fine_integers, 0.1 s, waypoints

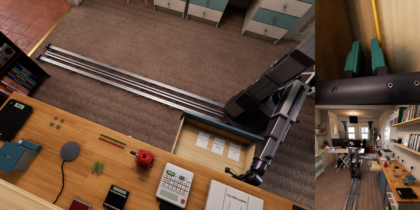R 152 -798 28, -14 -76 -63, -33 64 -70, 15. Base. Camera -212 -1048 1094, -28 26 -92, 66 75 2
15164,-79795,2826,3553,-25966,11830,1497,0,0,0

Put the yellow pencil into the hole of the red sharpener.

12182,-78018,2670,2656,-25127,10505,1563,-4,-2,2
